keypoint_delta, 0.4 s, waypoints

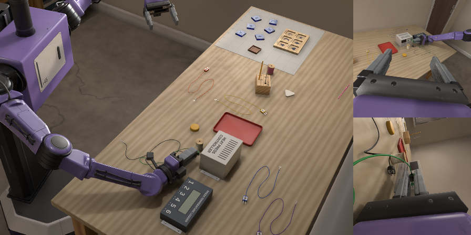R 104 1218 1093, 70 0 71, 0 -100 0, 15. L -14 964 1554, 31 29 -90, -95 3 -31, 94. Base. Camera 1275, 3 69 72, 100 -4 0

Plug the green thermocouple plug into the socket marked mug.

R507500499500486498500515498 L500500500 B500500500
